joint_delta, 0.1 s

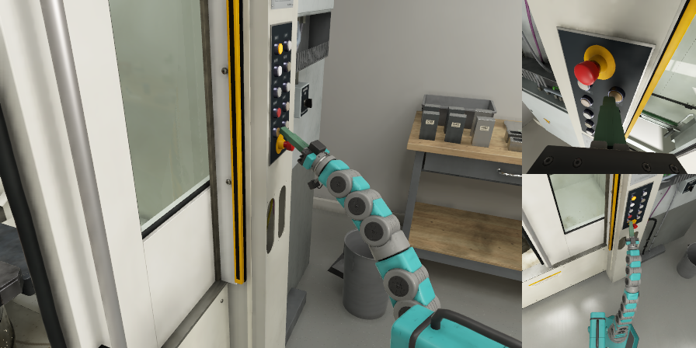R joints -28 3 6 8 6 8 -18, 614 153 1266, 85 36 39, -39 92 0, 0. Torso joints 99. Camera -374 619 1629, 85 -34 -41, -37 -93 0

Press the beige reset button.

R500502499498500500502501
